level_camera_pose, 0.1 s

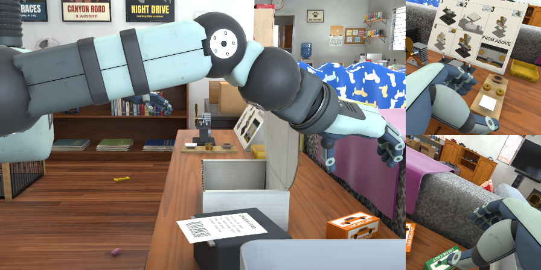R 213 136 545, 28 84 47, 95 -29 -4, 60, tips 13 3 105, 18 76 106, 3 75 105, -10 76 102. L -140 179 1374, 60 57 -57, -68 -1 -73, 60, tips 12 -3 105, 17 -75 106, 3 -76 105, -11 -76 102. Base. Camera 1018, 0 19 98, 100 0 0
R553534386528584547595471496060t500500500i500500500m500500500r500500500 L465545594560557443432499427060t500500500i500500500m500500500r500500500 B500500500

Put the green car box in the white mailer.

R554536387525588540594468510060i500499500m500501500
